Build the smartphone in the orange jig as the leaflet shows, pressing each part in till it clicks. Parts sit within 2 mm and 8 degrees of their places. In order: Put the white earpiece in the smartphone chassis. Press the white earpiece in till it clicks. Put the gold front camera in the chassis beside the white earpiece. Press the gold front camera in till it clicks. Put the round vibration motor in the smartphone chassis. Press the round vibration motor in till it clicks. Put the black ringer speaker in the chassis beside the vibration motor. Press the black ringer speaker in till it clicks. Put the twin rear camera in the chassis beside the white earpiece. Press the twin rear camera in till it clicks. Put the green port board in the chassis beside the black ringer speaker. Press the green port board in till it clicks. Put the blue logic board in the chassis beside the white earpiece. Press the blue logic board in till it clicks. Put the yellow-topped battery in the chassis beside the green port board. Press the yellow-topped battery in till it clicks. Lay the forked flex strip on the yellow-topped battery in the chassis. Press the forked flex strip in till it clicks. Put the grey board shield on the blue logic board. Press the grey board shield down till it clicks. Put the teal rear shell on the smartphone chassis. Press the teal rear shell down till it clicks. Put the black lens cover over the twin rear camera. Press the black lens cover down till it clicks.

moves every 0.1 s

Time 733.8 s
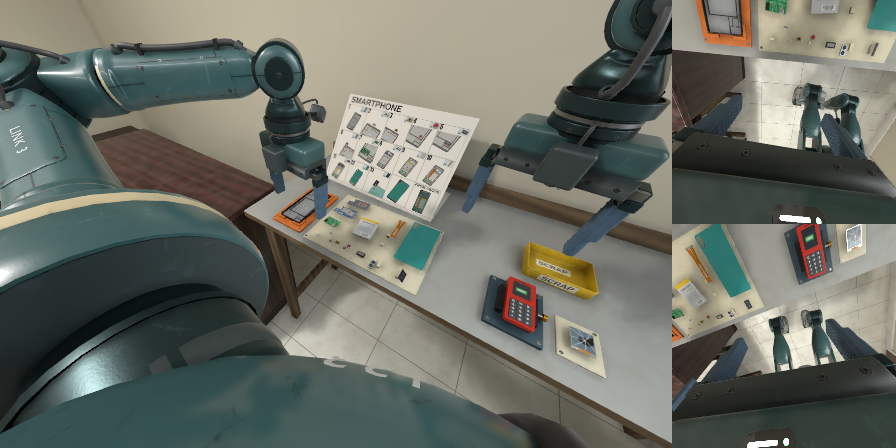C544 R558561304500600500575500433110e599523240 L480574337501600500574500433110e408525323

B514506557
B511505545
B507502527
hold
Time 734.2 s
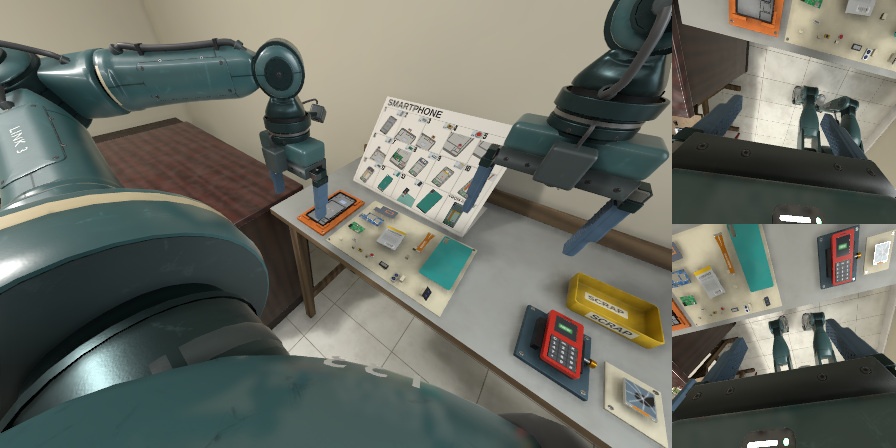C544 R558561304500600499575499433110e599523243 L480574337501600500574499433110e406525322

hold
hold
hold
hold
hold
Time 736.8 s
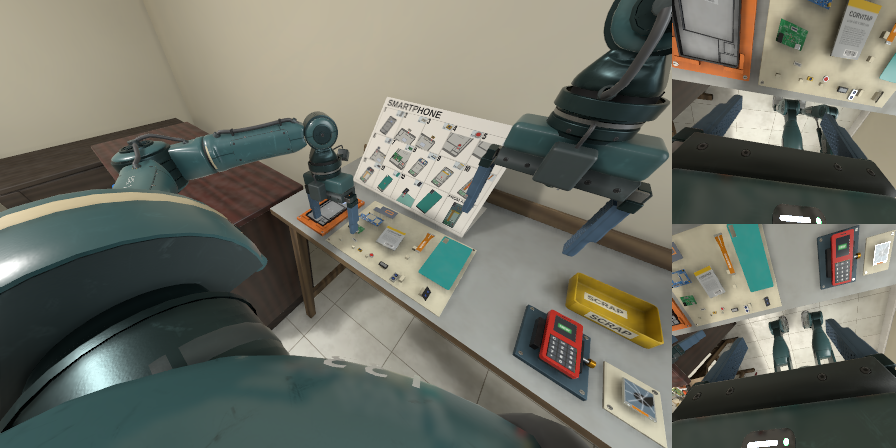C544 R558561304500600500575500433110e599523244 L499601351512599488574483435110e419556335

L520510505504506504500e523500513
L518507505505506504500e523496512
L515505505505506504500e519493510
L513504505505505504500e519492509
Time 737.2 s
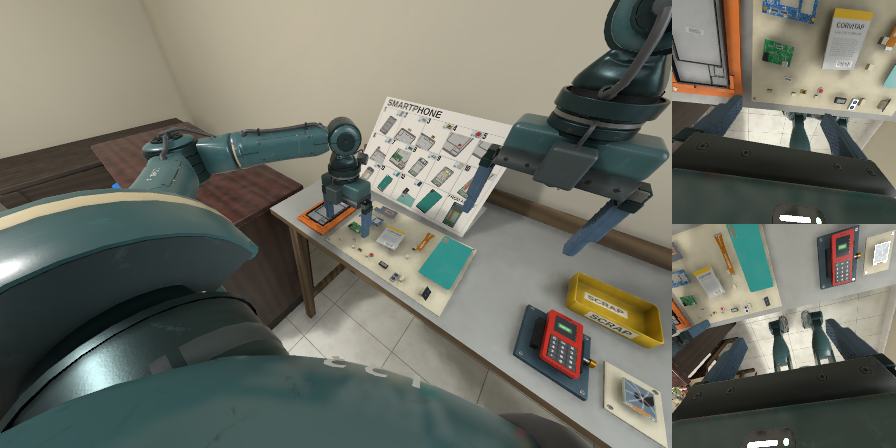C544 R558561304500600500575500433110e599523244 L506604353505600494568492427110e428555340

L510503506504504504500e515493507
L508502506504503503500e511494505
L505501504503502502500e507496503
L503500503502501501500e505496502
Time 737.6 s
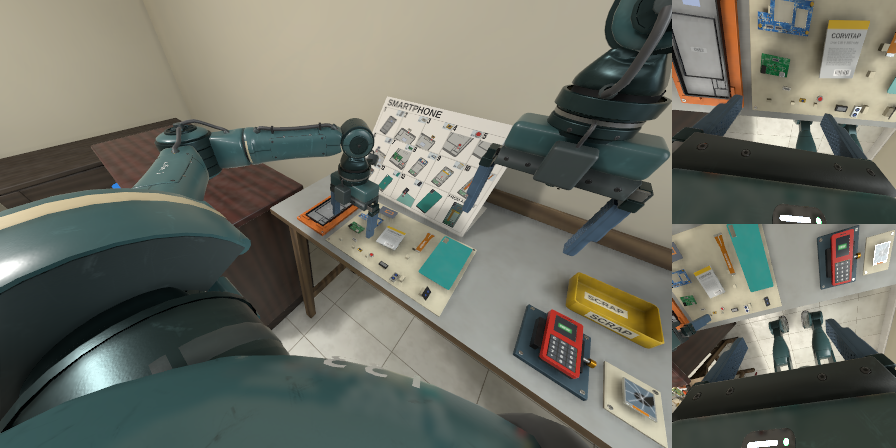C544 R558561304500600500575500433110e599523244 L509604355501600499566499425110e433552343

L501500501501501501500
hold
hold
hold
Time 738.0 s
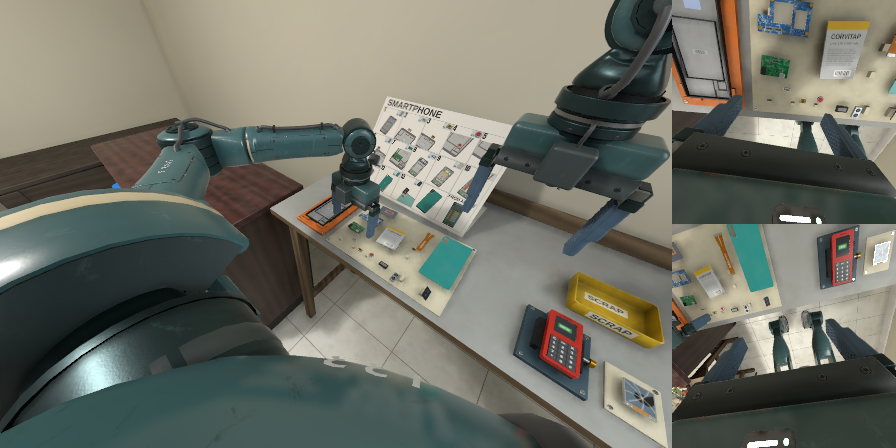C544 R558561304500600500575500433110e599523244 L509604355500600500565500424110e434552343

R506500491e507495490 L500509500500500500460
R514500480e515492478 L500518500500500500460
R524500467e523494466 L500526500500500500460
R529500458e528501458 L501527500500500500460
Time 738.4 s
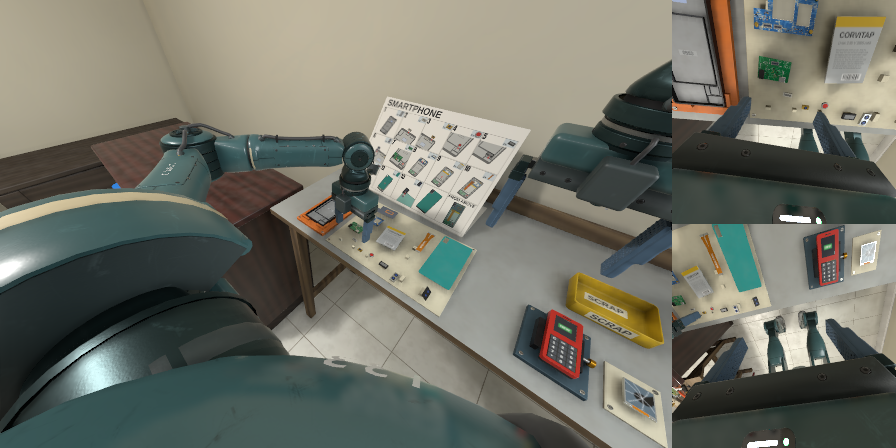C544 R565561294500600500575500433110e605521236 L509612355500600500565500424083e434554343

R532500454e528505454 L501518500500500500460
R532500454e525506452 L500507500500500500460
R532500454e520502448 L500501500501500500460
R532500454e515498444 L500500500500500500462
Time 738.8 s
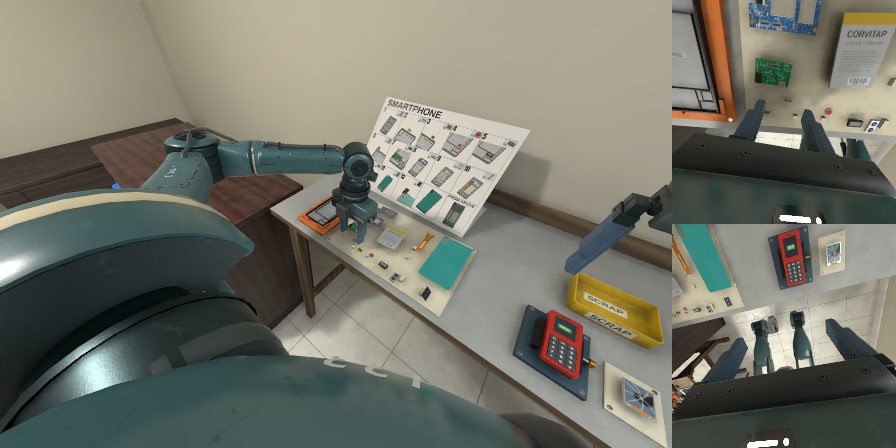C544 R579561275500600500575500433110e615523215 L509616355500600500565500424047e434555343

R532500454e512503444
R532500453e509509445 L500499500
R532500453e506514446
R532499454e502514447
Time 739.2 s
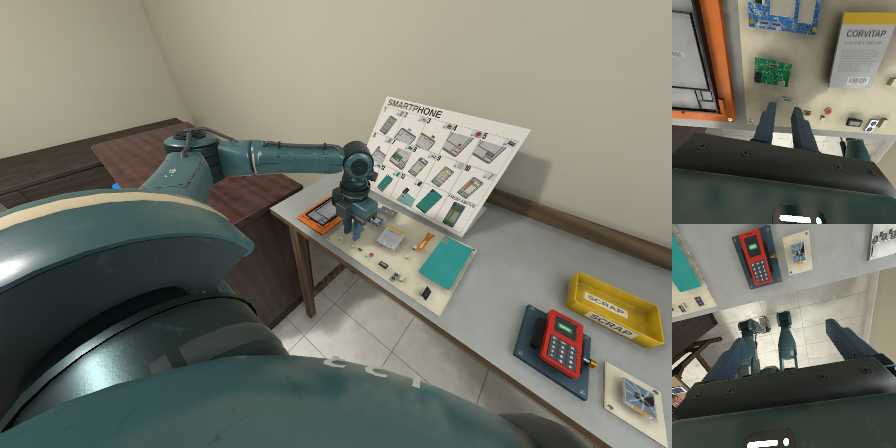C544 R592561256500600500575500433110e620526192 L509615355500600499565500424023e434555343

R532500454e498515448
R532500454e494516449
R532500454e491518452
R532500455e488516455
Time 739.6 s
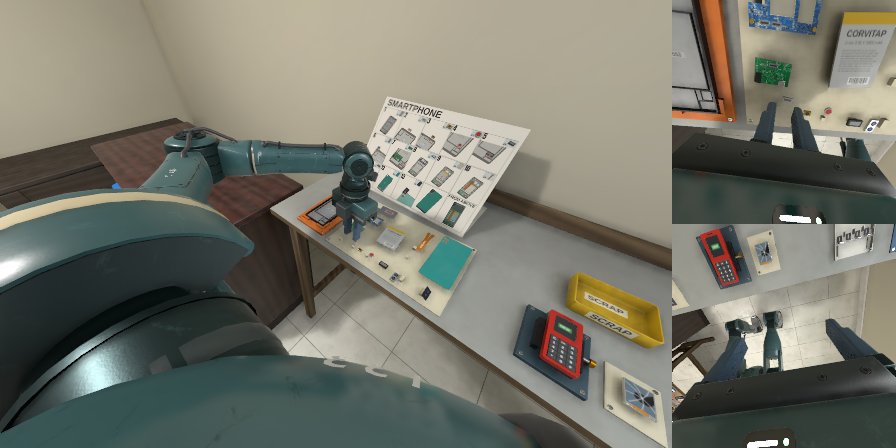C544 R605561237500600500575500433110e618533170 L509616355500600499565500424023e435555343

R526500463
R519500474
R510500487
hold
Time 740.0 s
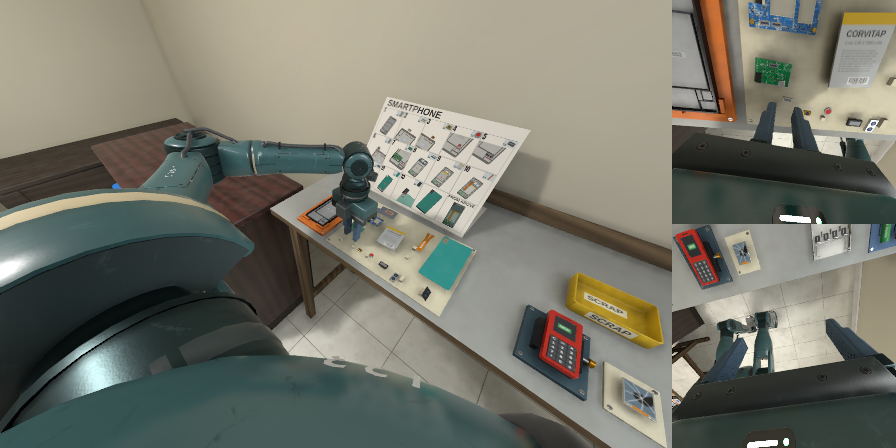C544 R612561227500600500575500433110e614537159 L509616355500600499565500424023e435555343

R500500499
hold
hold
L501504499
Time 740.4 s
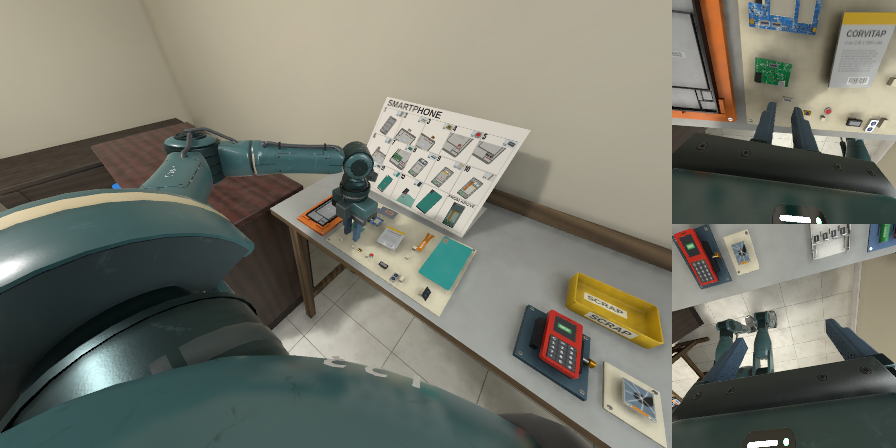C544 R612561227500600499574500433110e614537159 L509616355500600499565500424023e435555343

R500500501 L503508498500501500500
L502512499
L501512500
L500509500
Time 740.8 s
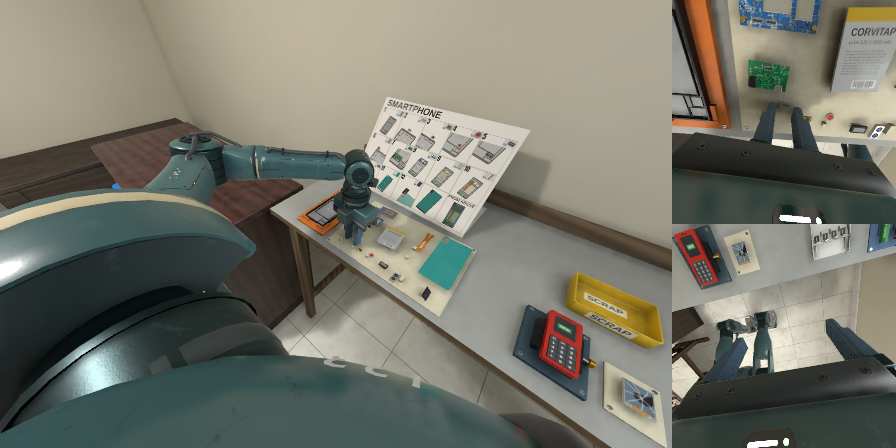C544 R612561227500600499574500433110e614537159 L510620355500600499564500424023e435557343

L500505500
hold
hold
L500500500500500500489
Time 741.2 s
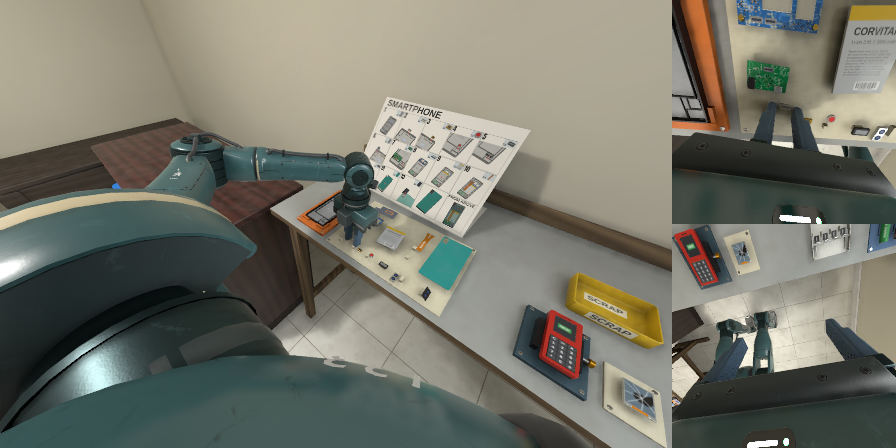C544 R612561227500600499574500433110e614537159 L510621355500600499564500424023e436557343

hold
hold
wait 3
L500493500
L500487500
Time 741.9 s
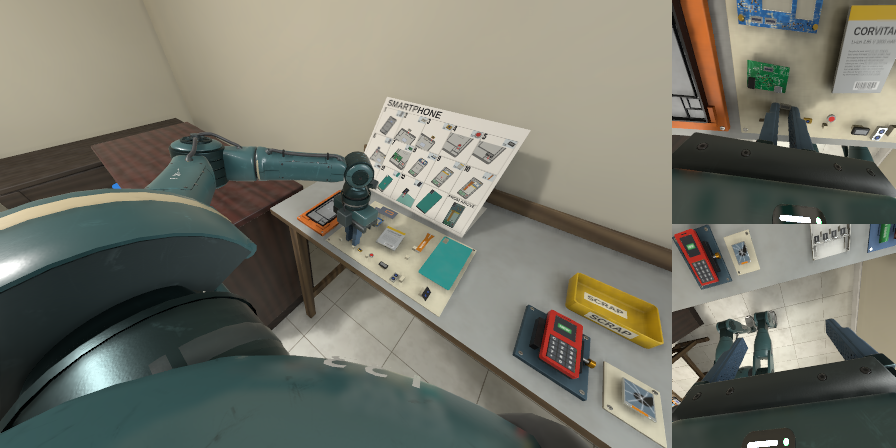C544 R612561227500600499575500433110e614537159 L510620355500600499564500423014e436557343

L500483505
L499484512501499500500
L498488524501498500500
L496492534500497500500
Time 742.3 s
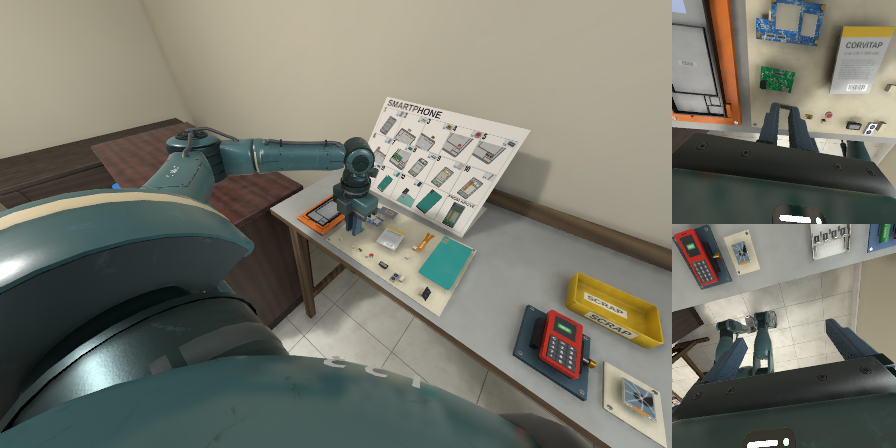C544 R612561227500600499575500433110e614537159 L510614358500600500565500424014e435555343

L496494543500496500500
L496496549501496500500
L496498550501496500500
L495501550501495500500
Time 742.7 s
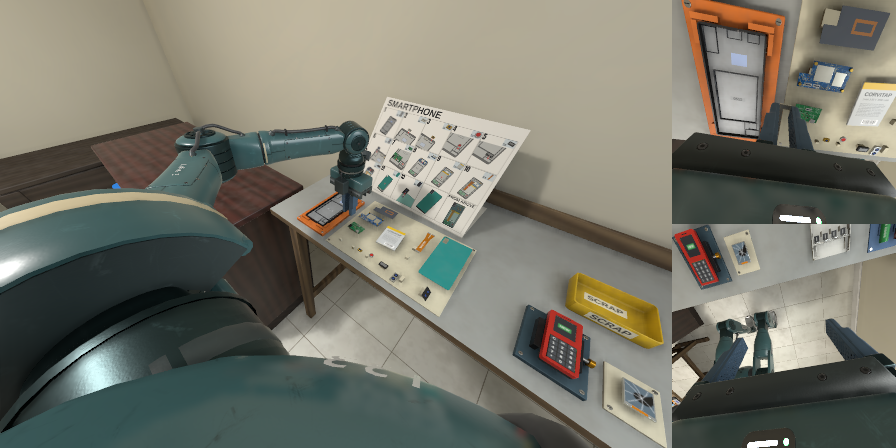C544 R612561227500600499575500433110e614537159 L508612379500600500570500428014e440555344

L495504550501495500500
L495506549501496500500
L496507540501497500500
L497506529501497500500
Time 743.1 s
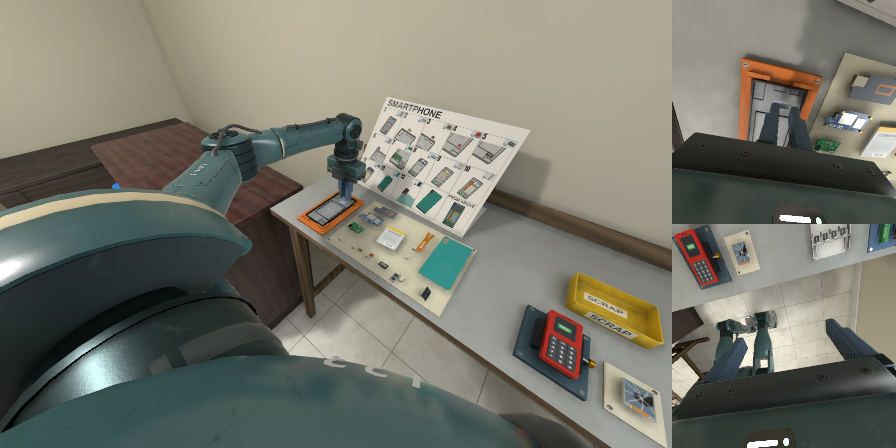C544 R612561227500600499574500433110e614537159 L506614397500600499574499433014e450556346

L499504516
L500501506
hold
hold
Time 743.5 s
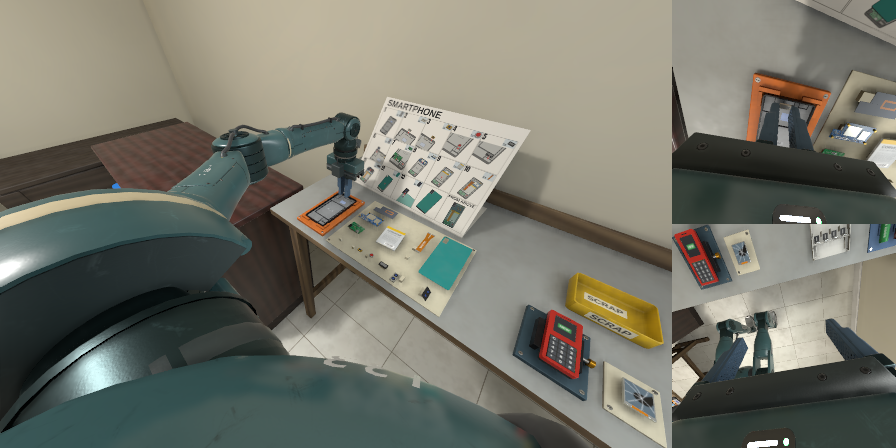C544 R612561227500600499574500433110e614537159 L505615401500600500575500434014e453556346

L502503498
L504505496e498498499
L503507496500501500500
L501506499
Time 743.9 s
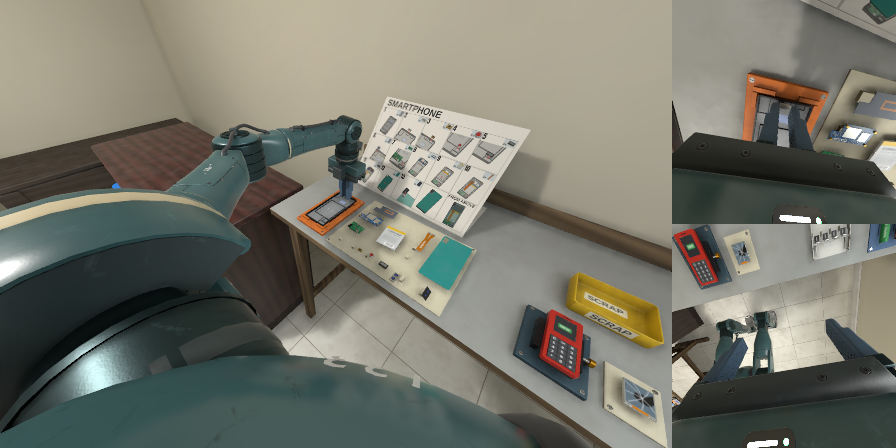C544 R612561227500600499574500433110e614537159 L506617400500600500574500433014e453556346

L500506500
L500504500
hold
hold
hold
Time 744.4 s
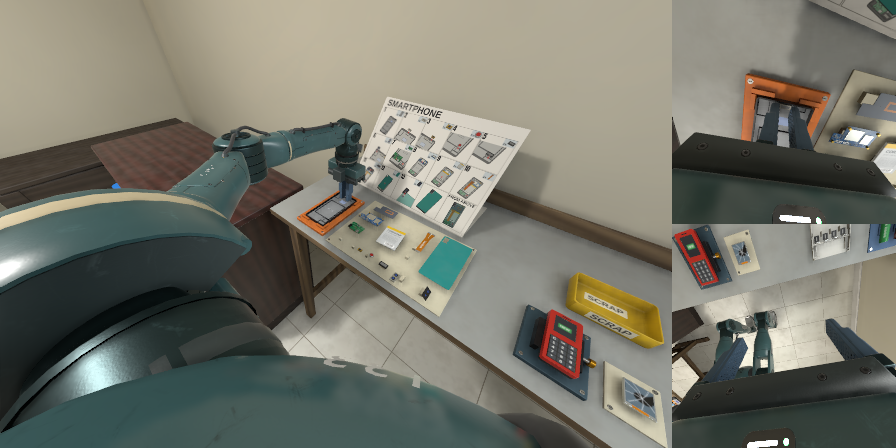C544 R612561227500600499574500433110e614537159 L507618400500600500574500433014e453557346

L500500500500500500503
hold
hold
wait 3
L500497500
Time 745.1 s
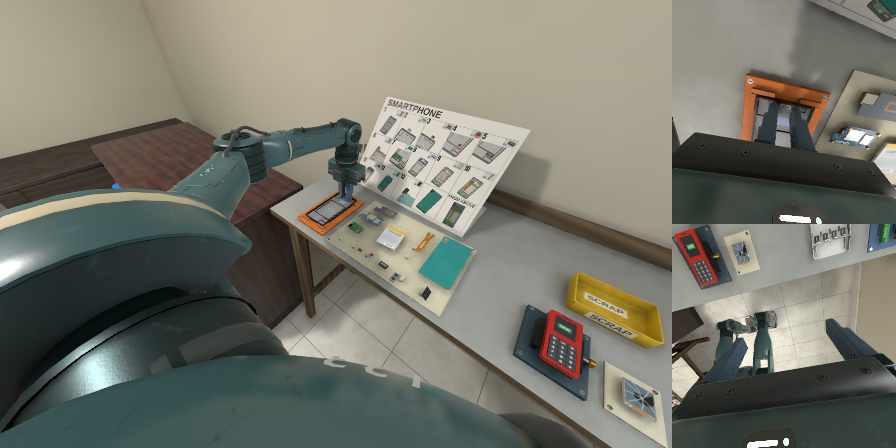C544 R612561227500600499575500433110e614537159 L507618400500600500574500433017e453557346

L500494500500500500483
L500494500
hold
hold
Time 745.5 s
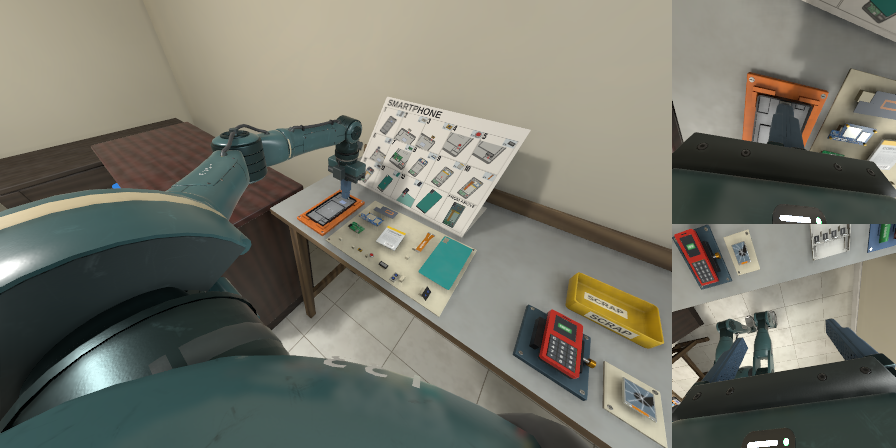C544 R612561227500600499574500433110e614537159 L506616400500600500574500433000e453556346

hold
L500502500
L500503500
L500504500
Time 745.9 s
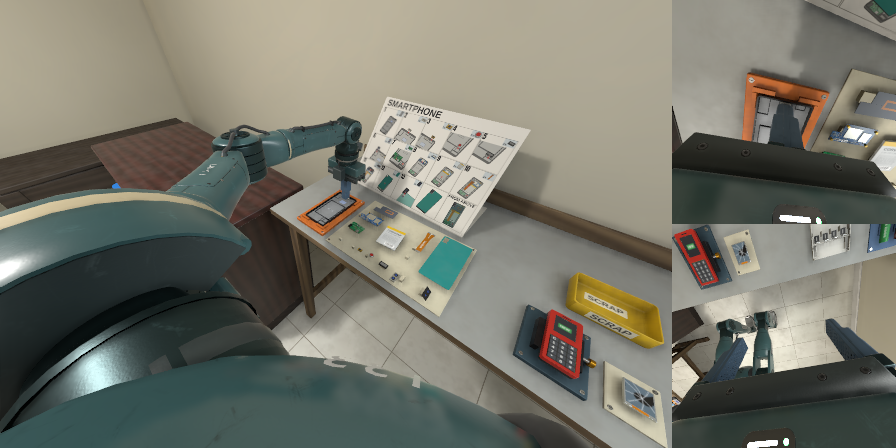C544 R612561227500600499574500433110e614537159 L506617400500600500574500433000e453556346

L500503500
hold
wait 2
L500504500
L500507500
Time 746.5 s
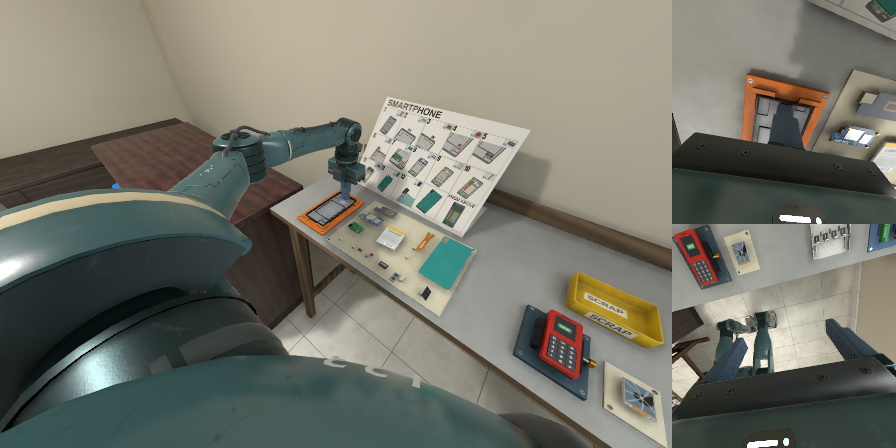C544 R612561227500600499574500433110e614537159 L507618401500600500574500433000e453557347

L500509500
L500511500
hold
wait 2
L500502500
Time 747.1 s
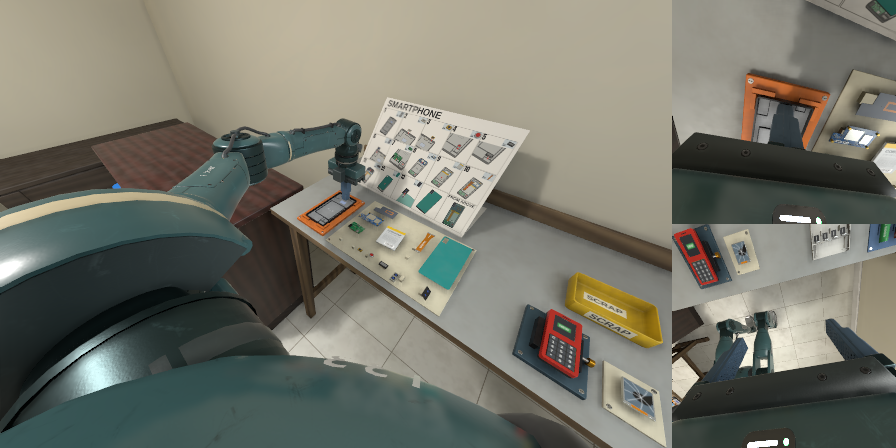C544 R612561227500600500574500433110e614537160 L507618401501600501574500433000e453557347

L500494499499501501500
L501491495499505500500
L502490489500510500515
L503492478500519500500
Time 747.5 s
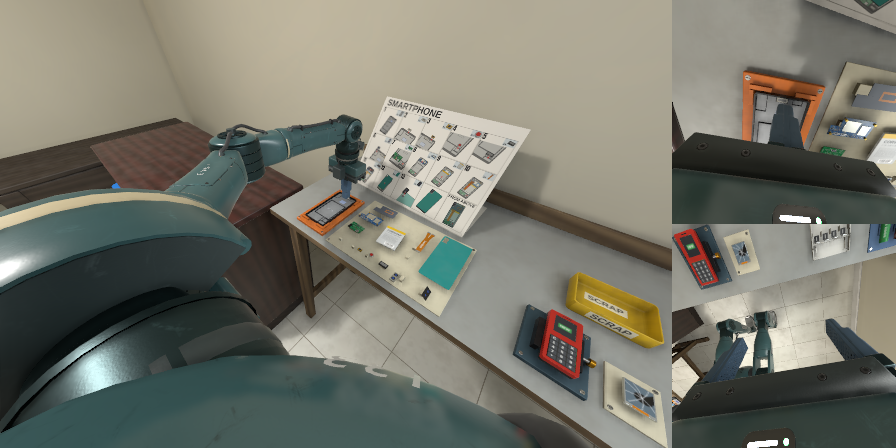C544 R612561227500600499574500433110e614537159 L507615398500600500570500428000e451556346

L505494468500528500500
L506495459500535500500
L507496454500539500500e480495497
L507497452499541500500
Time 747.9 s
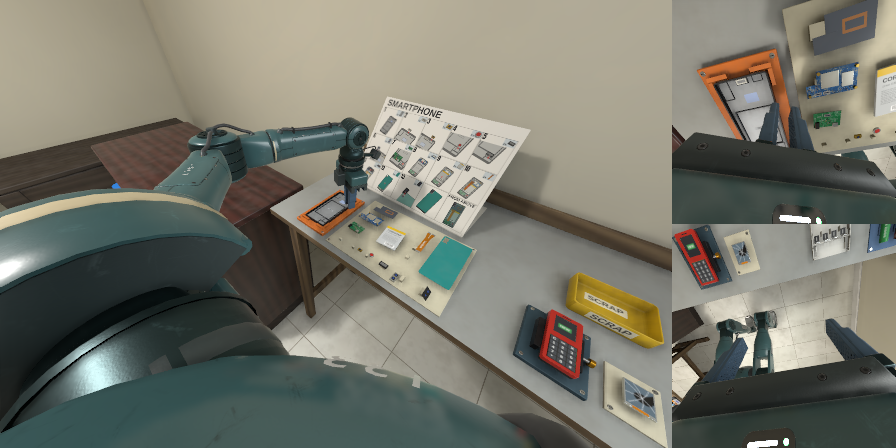C544 R612561227500600499574500433110e614537159 L509613383500600501529501404015e443555345

L507499453499540500500
L507501452499541500500
L507503453499541500500
L507504454499541500500
